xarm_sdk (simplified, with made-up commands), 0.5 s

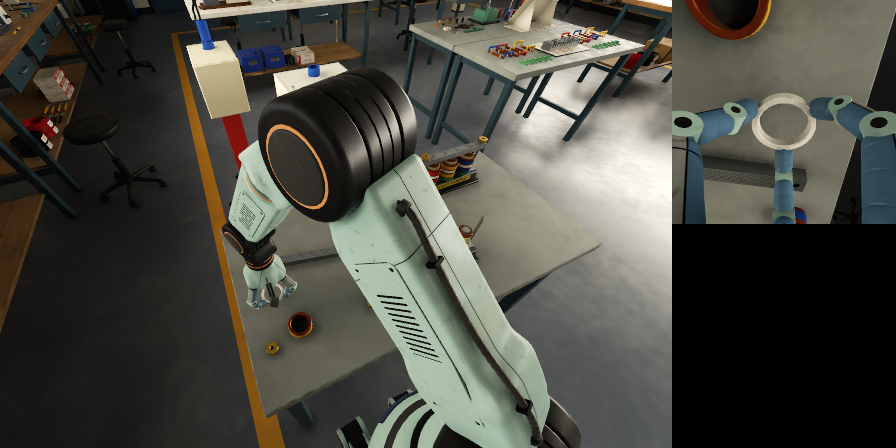R 415 189 47, -1 0 -100, 51 86 0, 51, tips 0 -33 146, 29 16 146, -30 17 146. Base. Camera 43 178 709, 59 -27 -76, -42 -91 0
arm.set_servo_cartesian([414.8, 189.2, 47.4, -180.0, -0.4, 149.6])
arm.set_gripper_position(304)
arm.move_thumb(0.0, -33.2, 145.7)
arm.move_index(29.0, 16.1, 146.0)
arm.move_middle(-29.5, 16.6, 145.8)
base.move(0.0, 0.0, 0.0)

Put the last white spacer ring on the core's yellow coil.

arm.set_servo_cartesian([400.7, 108.9, 128.6, -179.9, -0.4, 149.7])
arm.set_gripper_position(217)
arm.move_thumb(0.0, -22.2, 142.0)
arm.move_index(13.6, 7.4, 140.3)
arm.move_middle(-14.7, 8.7, 140.9)
